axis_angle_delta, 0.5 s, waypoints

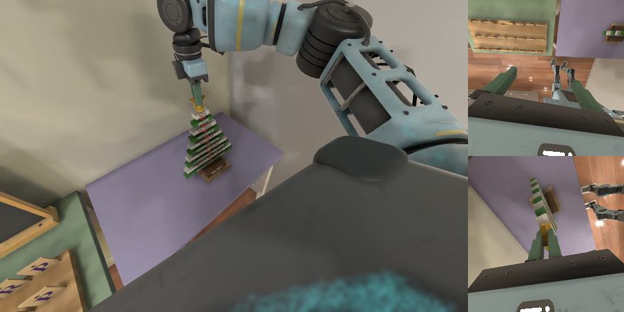R 577 -191 349, 0 0 -100, -100 6 0, 9. L 371 344 609, 0 0 -100, 0 -100 0, 110. Base. Head -33 50. Camera 143 -42 614, 53 -35 -77, -55 -84 0

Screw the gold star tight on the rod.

right position: 0.0 0.0 0.1; rotation: 0.00 0.01 -1.00 57.4; gripper: 0.0
left position: 0.0 0.0 0.0; rotation: 0.49 0.87 -0.02 0.2
base: 0.0 0.0 0.0
head: -0.5 -0.1
